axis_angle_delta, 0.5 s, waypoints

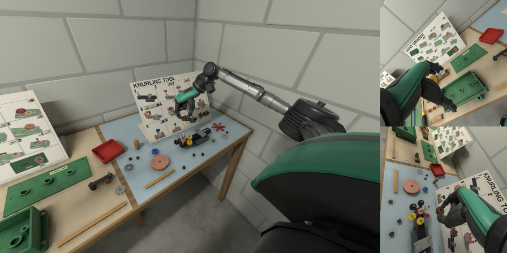R 531 -370 1015, 0 0 -100, 60 80 0, 10, tips 15 29 124, 16 64 125, 7 45 63, -10 43 56, -22 42 51. L 439 264 1102, 0 0 -100, -100 0 0, 96, tips 15 12 123, 21 -106 124, 4 -106 125, -13 -107 122, -28 -104 102. Base. Head -38 34. Camera 101 -54 1368, 61 -51 -61, -61 -79 4

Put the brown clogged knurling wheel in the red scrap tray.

right position: 0.0 0.0 0.9; rotation: 0.47 0.76 0.45 0.1; gripper: 0.0; thumb: 0.1 1.1 -0.3; index: 0.1 -1.0 -0.3; middle: 0.0 0.0 0.0; ring: 0.0 -0.1 0.0; little: 0.0 0.0 0.0
left position: 0.0 0.0 0.0
base: 0.0 0.0 0.0
head: 0.2 0.0
